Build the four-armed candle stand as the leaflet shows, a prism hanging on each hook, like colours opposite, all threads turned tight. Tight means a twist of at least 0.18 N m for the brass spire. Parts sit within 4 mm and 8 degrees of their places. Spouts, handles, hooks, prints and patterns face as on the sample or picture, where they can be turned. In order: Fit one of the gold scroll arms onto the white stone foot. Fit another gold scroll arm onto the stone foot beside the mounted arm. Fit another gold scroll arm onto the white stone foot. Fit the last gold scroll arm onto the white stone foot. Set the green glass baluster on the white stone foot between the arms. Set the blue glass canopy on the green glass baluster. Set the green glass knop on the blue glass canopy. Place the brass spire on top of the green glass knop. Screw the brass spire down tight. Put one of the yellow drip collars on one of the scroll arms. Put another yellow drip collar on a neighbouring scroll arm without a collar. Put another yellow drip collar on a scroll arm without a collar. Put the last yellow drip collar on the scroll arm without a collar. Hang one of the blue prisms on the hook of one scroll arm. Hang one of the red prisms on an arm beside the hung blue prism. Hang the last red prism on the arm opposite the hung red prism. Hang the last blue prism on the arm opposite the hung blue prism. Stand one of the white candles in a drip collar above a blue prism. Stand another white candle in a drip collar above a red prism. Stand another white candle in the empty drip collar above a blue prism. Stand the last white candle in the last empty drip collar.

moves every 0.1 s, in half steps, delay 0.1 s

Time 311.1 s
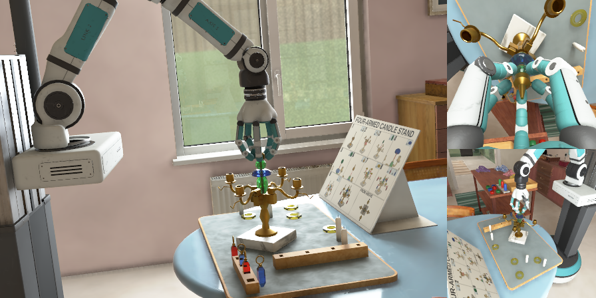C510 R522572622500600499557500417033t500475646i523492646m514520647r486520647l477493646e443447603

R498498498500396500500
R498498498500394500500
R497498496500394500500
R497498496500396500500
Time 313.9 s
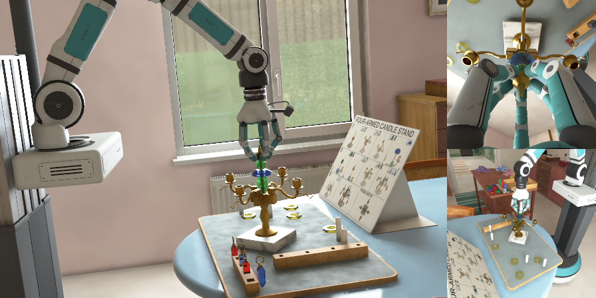C510 R522572622500600500400500499023t500480647i519494647m511515647r489515647l481494647e443447603

R498498498500526500500t500499500i499500499m499499499r500499499l505501500
R498498498500530500500t500503498i494502497m497496497r503495497l504501498
R498500498500534500500t500508496i488504493m493491494r507490493l509503494
R500498498500534500500t500510495i485506492m491489492r509487492l512504492
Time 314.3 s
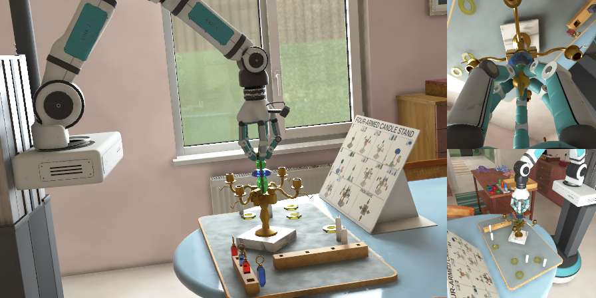C510 R522572622500600500401500517021t500480646i519494647m511514647r490514647l482494647e443447603

R498498498500534500500t500508497i488505494m493491495r507490494l510503495
R498498498500534500500l510503495
R498498498500552500500i489504494
R498500498500580500500t500507496
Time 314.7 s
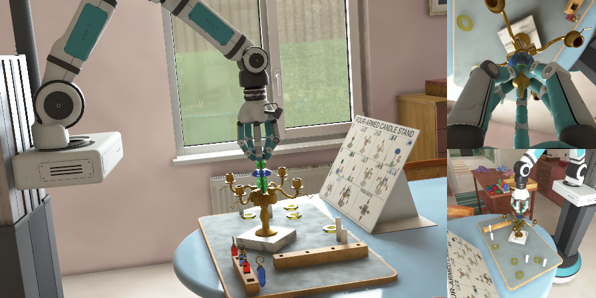C510 R522572622500600500413500550020t500481647i518494647m510514647r490514647l483494646e443447603

R497500496502598500500
R497502496502604500500t500509495i486505493m492490493r508488492l512504493
R497502496500606500500t500510495i484505492m491488492r509486491l514504492
R498502498500606500500
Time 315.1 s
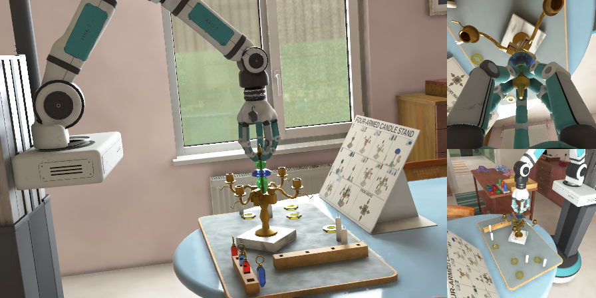C510 R522572622500600500463500593019t500481646i518494647m510514646r490514647l483494646e443447603

R498504498500604500500
R495504497500604500500i485505491
R495504497500604502500
R495504497500604502500
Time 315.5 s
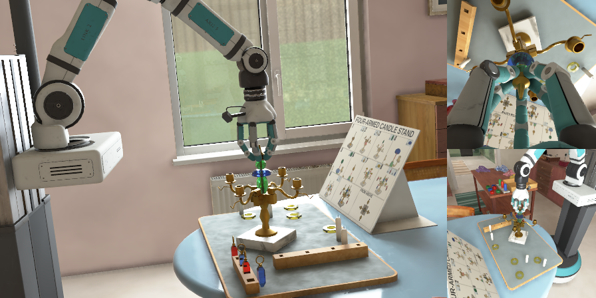C510 R522572622500600500549500587019t500481646i517495646m510514646r490514647l483494646e443447603

R495504497500604500500
R496504499500606500500
R496504499500606500500
R496504499500604500500
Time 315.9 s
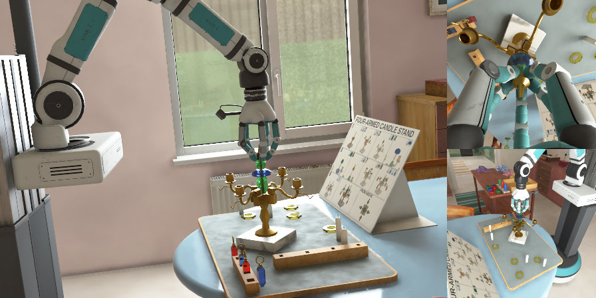C510 R522572622501600500594500535019t500481646i517495646m510514646r490514647l483494646e444447603

R496504499500604500500
R496504499502604502500
R496504499502604500500
R494504499500604500500
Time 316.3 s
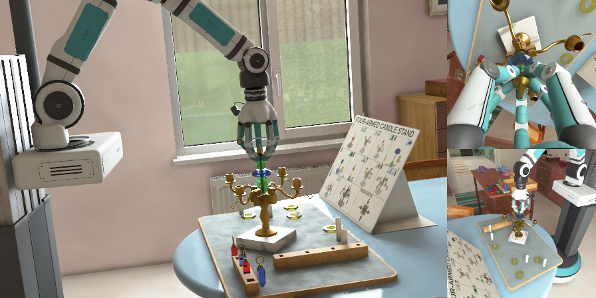C510 R522572622500600500591500458019t500481646i517495646m510514646r490514647l483494646e444447603

R496504501500604500500
R496504501500606502500
R496504501500606500500i485503492m492487492l514505492
R496504501500604500500
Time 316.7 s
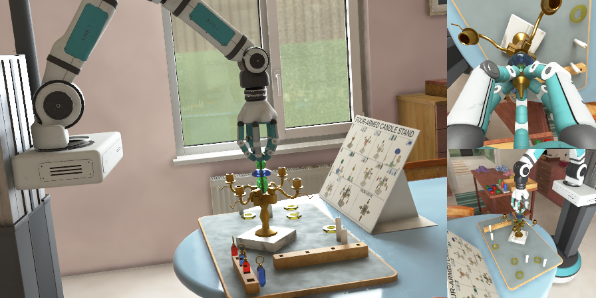C510 R522572622500600499534500406019t500482646i517495646m510514646r490514647l483495646e444447603

R496504501502604500500
R496504501502604500500
R498504500500604500500
R498504500500604500500
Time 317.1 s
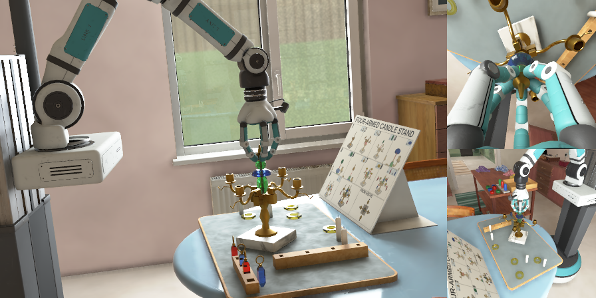C510 R522573622500600500457500410019t500481646i517494647m510513646r491514647l483495646e444447603

R498504500500604500500
R498504500500588500500
R498504500500548500500
hold
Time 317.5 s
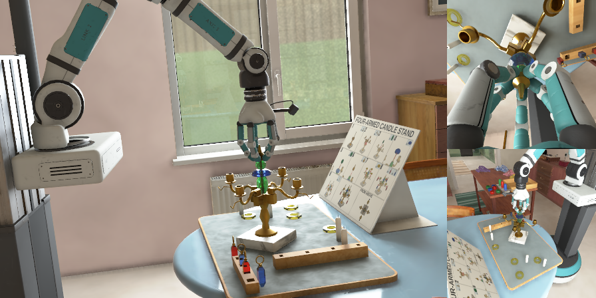C510 R522573622500600500410500457019t500481646i518494647m510513646r491514647l483495646e444447603

hold
R498502498t500509495i487504493m492490493r507487492l512503493
R498500498t500504498i495502497m497496497r503495497l505501497
R498498500t500499500i500500501m501500500r500501500l500501500
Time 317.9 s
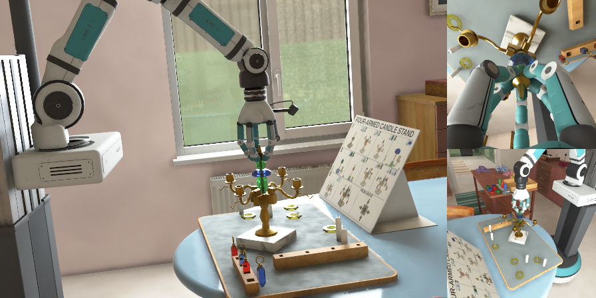C510 R522572622500600500409499459020t500481646i518494647m511514646r491514647l483494646e444447603

R498498500502494500500i501500500l499500500
R498498498502486500500t500499500m500501500r499500500
R498498498500476500500i500499499r499500500l499500500
R500498498500444500500t500498500i501499500m501501500r499502500l498500500
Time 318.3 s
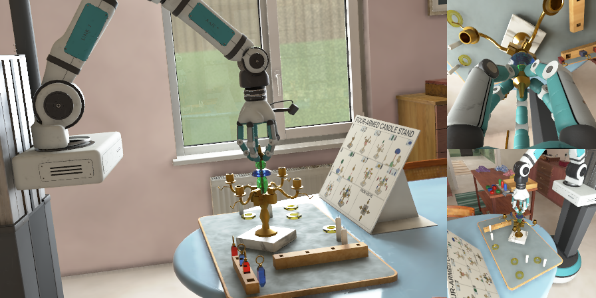C510 R522572622499600500413500450023t500479646i520494647m511516647r489515647l481494646e444447603

R500498498500412500500t500496500i503498500m503503500r498503500l496499500
R500496498500398500500l497499500
R498496498500396500500t500499500r498502500
R498498498502396500500m501502500r498503500l499499500
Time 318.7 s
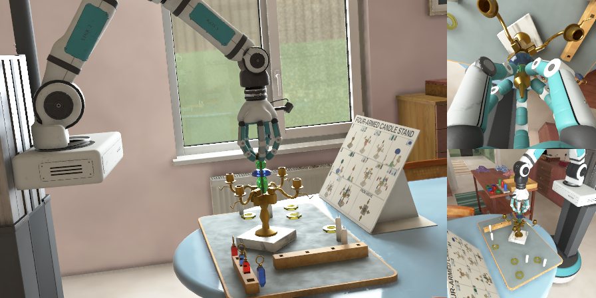C510 R522572622499600499467499405030t500476646i523492647m514518647r488518647l478493646e444447603

R498498498502396500500l499499500
R497498496500396500500t500499500
R498498498500396500500t500499500
R498498498500396500500
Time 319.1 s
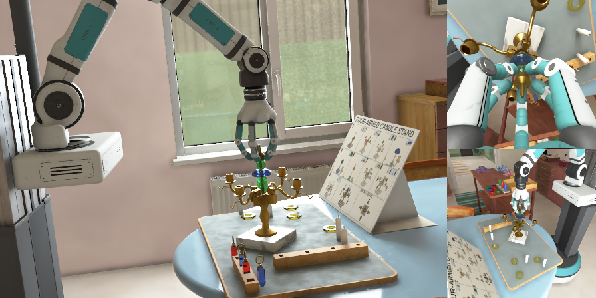C510 R522572622499600499535500406033t500476646i523492647m514519647r486520647l477493646e443447603

R500498498500396500500r499500499
R500498498502396500500
R498498498502394500500
R497498496500394500500
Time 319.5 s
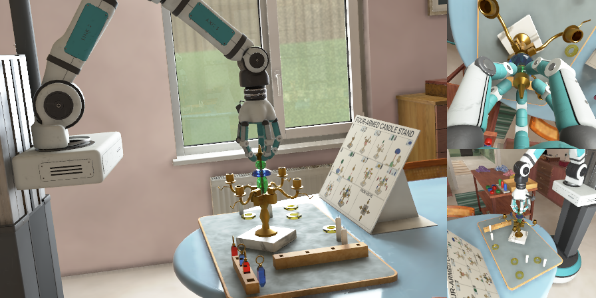C510 R522572622500600500595500469033t500475646i523492647m514519647r486520646l477493646e443447603

R498498498500396500500
R498498498500396500500
R498498498500396500500
R498498498500396500500
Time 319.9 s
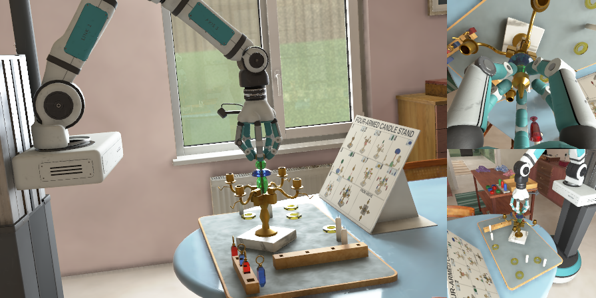C510 R522572622500600500589500546033t500475646i523492647m514519647r485520646l477493646e443447603

R498500498500396500500
R498500498500396500500
R497498496500396500500
R497498496500396500500
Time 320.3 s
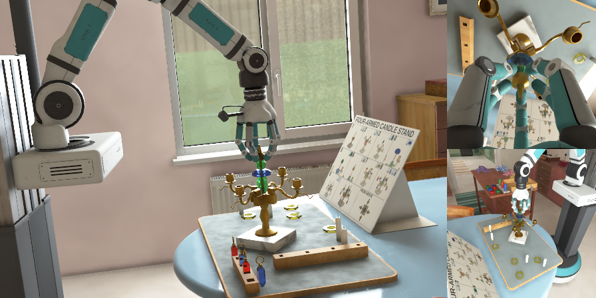C510 R522572622500600500530500595033t500475646i523492647m514519647r485520646l477493646e443447603

R498498498500396500500
R500498498500396500500
R500498498502396500500
R498498498502396500500
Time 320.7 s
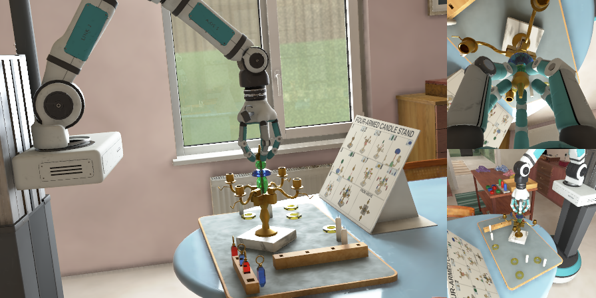C510 R522572622500600500453500588033t500475646i523492647m514519647r485520646l477493646e443447603

R498498498500394498500
R498498498500394498500
R498498498500396500500
R497498496500396500500
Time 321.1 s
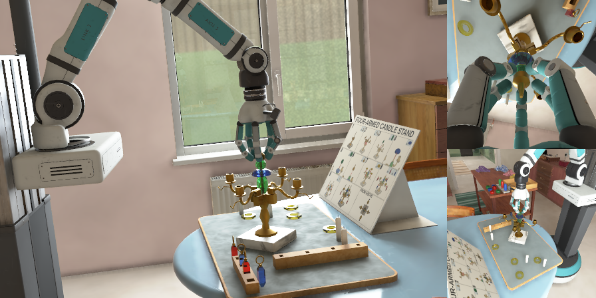C510 R522572622500600500407500538033t500475646i523492647m514519647r485520646l477493646e443447603

R497498496500424500500
R498498498500466500500
hold
hold
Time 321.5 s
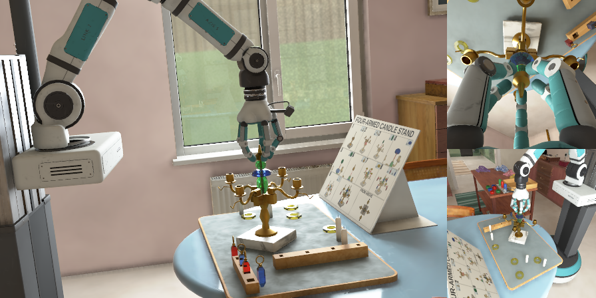C510 R522572622500600500400500494033t500475646i523492647m514519647r485520646l477493646e443447603

Ri499501499m499499499
Rt500503500i495502499m497497499r502498500l503501500
Rt500504501i495502500m497496500r502497501l504501501
R500498498500504500500t500504500l504501500
R500498498500506500500t500505500i500501500m497496500r503496500l505502500
R498498498500510500500t500506500i500500499m497496500r503495500l505502500
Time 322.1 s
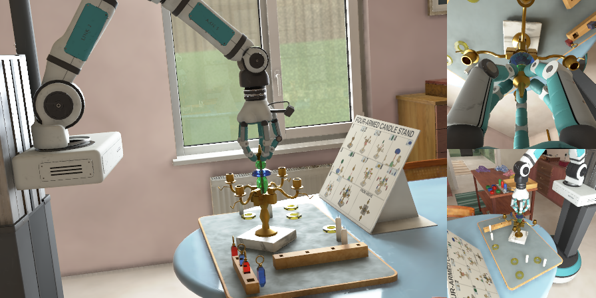C510 R522572622500600500400500496026t500480647i519494647m512516647r487518647l481494647e444447603

R498498498502522500500t500501500m500499500r503495500l503501500
R498498498502556500500m500500499r503495500l500500499
R497500496500588500500t500505497i495502498m495495497r503496497l506501497
R497500496498602500500t500510495i489504495m491490494r505492494l512503494
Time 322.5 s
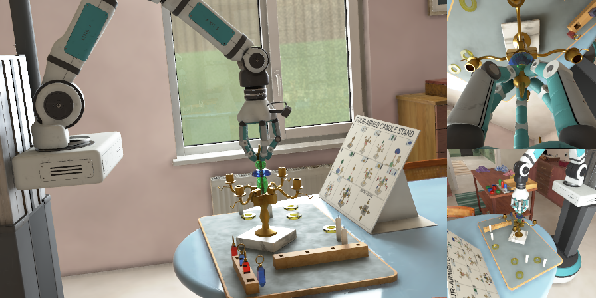C510 R522572622500600501404500527022t500480647i520493647m512515647r490514648l482494647e443447603

R497500496500604500500t500514493i485506492m488486491r508488490l517505491
R498500498500604500500m489487491r509487491
R498502498500604500500l516504491
R496502499500606500500t500512494r508487492
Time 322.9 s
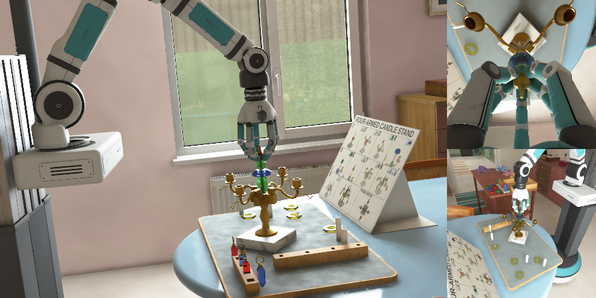C510 R522572622500600500442500582019t500482647i518494646m511514647r490514646l483495647e443447603

R496502499500606500500r507487492
R496504499500586500500
R496504499500558500500
R496504499500540500500i487507493m487489491r505486492l516501492
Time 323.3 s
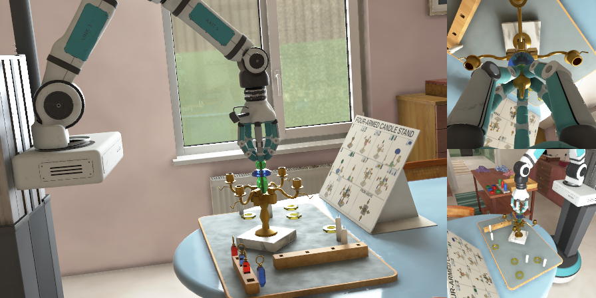C510 R522572622501600500512500599019t500482647i518493646m512513647r492515646l484496646e444447603

R498498498500484500500
Ri487508492m485490491r504485492l516499492
hold
hold
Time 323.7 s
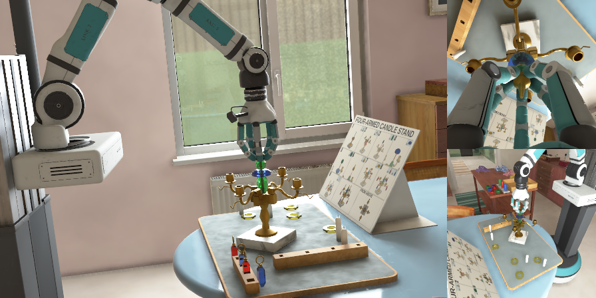C510 R522572622501600500514500599019t500482647i518494646m511514647r490514646l484495647e443447603

hold
R498502498500514500500
R498504498500526500500
R498504498502528500500
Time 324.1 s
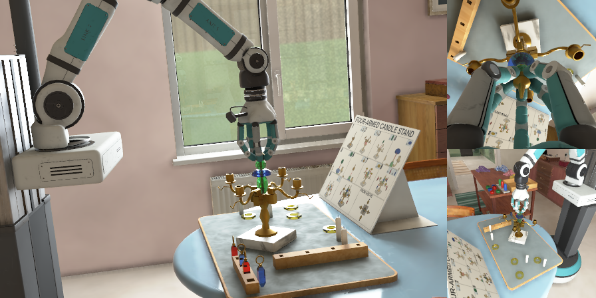C510 R522572622501600499523500597019t500482647i518493646m511513647r491514646l484495647e444447603

R498504498502528500500
R498504498500524500500
R498504498500518500500
R498504498500510500500
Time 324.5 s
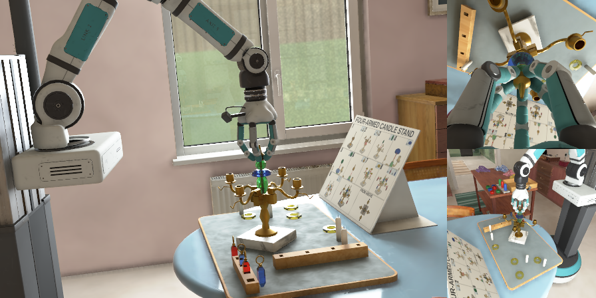C510 R522572622501600500537500593019t500482647i518493646m512513647r491514646l484496646e444447603

Ri488509493m485490491l516499492
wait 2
R498498498500500500500
Rm484491491r504485492l516498492
hold
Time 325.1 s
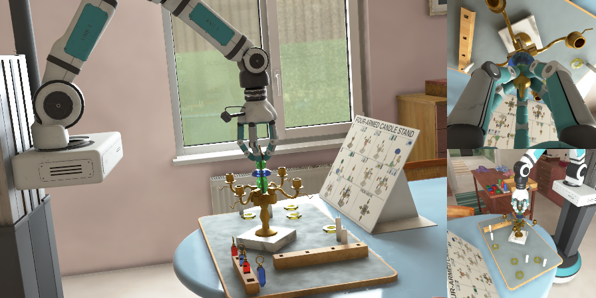C510 R522572622500600499538500592019t500482647i518493646m512513647r491514646l484496646e444447603

hold
R498498498500500500500
Rt501513494i488510492m484491491r503485492l517497492
hold
hold
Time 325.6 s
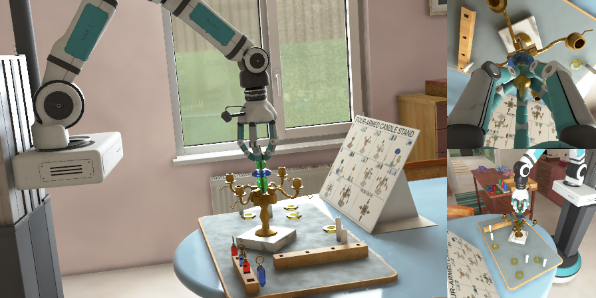C510 R522572622500600499537501593021t500481648i519493647m513514647r491515647l483496647e444447603

Rt501509496i491506495m490492494r503490495l511500495
Rt500503499i497502499m496498499r501497499l504499499
Rt500499500i501500500m500501500r499500500l500499500
Rr499500500l500499500
Rt500499499i501500499m500501499r499500499l499499499
Rr499500499
Rt500497500i503500500m501503500r497502500l497498500
Rt500494500i506499500m503506500r496504500l493497500
Rm502505500l494497500
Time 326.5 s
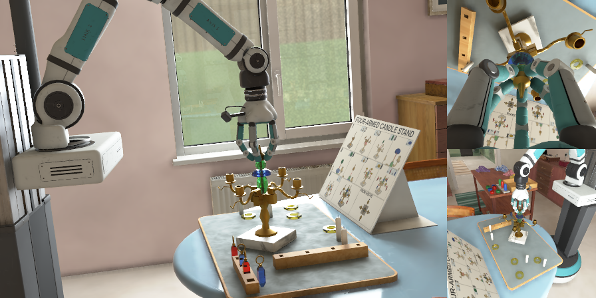C510 R522572622500600499538501593029t500477647i522492646m514517647r488518646l479494647e444447603

Rt500498499i503500500m501503500l497499500
Ri500501501
Rm499501500
Rr499500500
Ri499500500
hold
